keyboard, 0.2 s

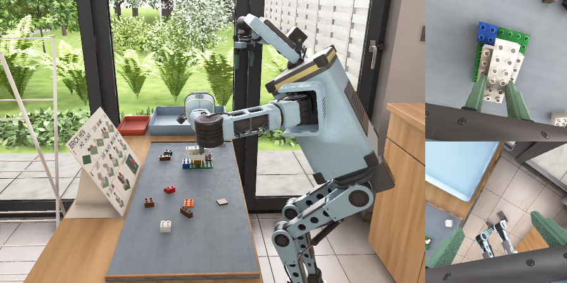R 166 335 1952, 0 100 0, 70 0 71, 110. L -47 599 1464, 3 100 0, -7 0 100, 31. Base. Camera 1446, 0 36 93, 100 0 0

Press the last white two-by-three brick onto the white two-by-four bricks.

L> r9 z15
